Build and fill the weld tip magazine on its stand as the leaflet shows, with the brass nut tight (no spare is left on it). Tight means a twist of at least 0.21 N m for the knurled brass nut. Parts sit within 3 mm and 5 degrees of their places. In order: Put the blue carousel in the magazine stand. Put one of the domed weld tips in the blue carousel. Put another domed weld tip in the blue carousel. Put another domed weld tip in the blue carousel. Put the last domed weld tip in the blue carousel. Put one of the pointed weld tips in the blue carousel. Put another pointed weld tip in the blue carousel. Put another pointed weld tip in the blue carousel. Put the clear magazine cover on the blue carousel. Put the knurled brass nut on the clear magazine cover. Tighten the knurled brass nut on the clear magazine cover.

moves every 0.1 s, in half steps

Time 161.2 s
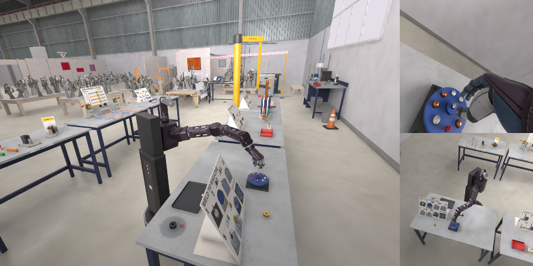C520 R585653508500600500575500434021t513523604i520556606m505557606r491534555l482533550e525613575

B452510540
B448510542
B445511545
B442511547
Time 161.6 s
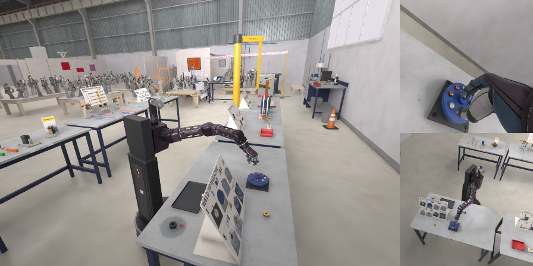C520 R578653520500600500584500446021t513523604i520556606m505557606r491534555l482533550e511613577

B439512550
B436512552
B435512553
B432513555
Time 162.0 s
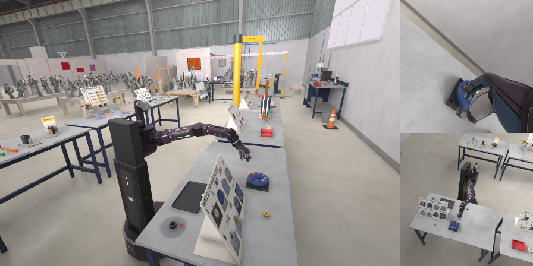C520 R568653531500600500591500459021t513523604i520556606m505557606r491534555l482533550e494613578

R497500501 B429513557
B428513559
B426513561
B426514560
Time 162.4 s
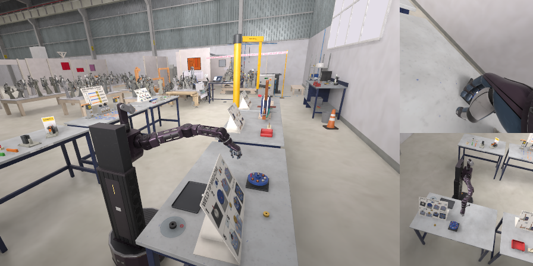C520 R556653541500600500596500474021t513523604i520556606m505557606r491534555l482533550e473613575

B425514561
B425513561
B423513562
B424514562
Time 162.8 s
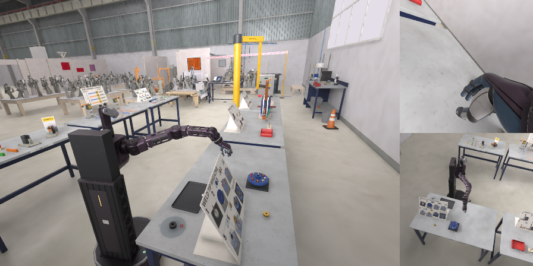C520 R541653550500600500600500491021t513523604i520556606m505557606r491534555l482533550e453613569

B423514563
B425514562
B425514561
B426513560
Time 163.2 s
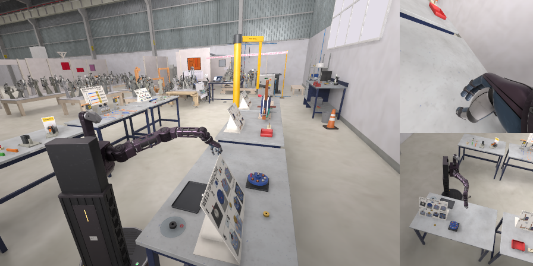C520 R522653556500600500599500512021t513523604i520556606m505557606r491534555l482533550e434613559

B427513559
B428513559
B431513556
B433512554
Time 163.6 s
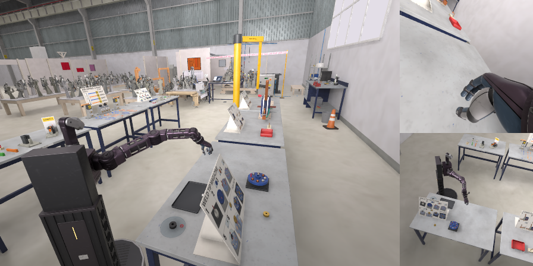C520 R505653559500600500596500529021t513523604i520556606m505557606r491534555l482533550e419613546

B436512552
B439512550
B440512549
B443511547
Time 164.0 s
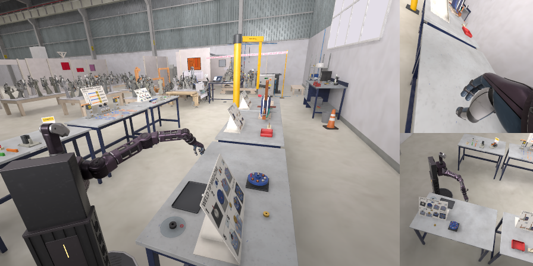C520 R493653559500600500591500541021t513523604i520556606m505557606r491534555l482533550e407613533

B447510543
B450510540
B453510538
B457509535
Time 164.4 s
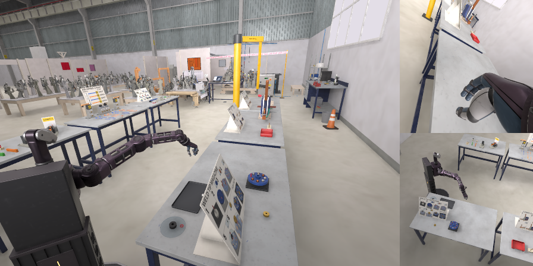C520 R480653557500600500585500553021t513523604i520556606m505557606r491534555l482533550e399613521

B462508532
B466507529
B470506525
B474506521
